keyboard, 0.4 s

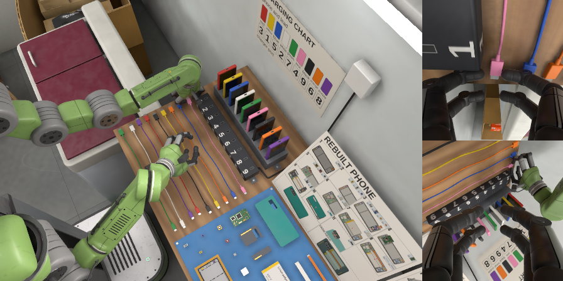R -89 973 430, 33 61 72, -39 -60 70, 24, tips 18 -20 147, 18 20 147, -18 20 147, -18 -20 147. L -117 1166 732, -12 97 20, -87 0 -50, 22, tips 18 19 130, 18 -19 131, -18 -19 131, -18 19 131. Base. Camera 1172, -1 91 42, 100 2 0

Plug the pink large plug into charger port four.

R> x1 L> d1 f4 x1
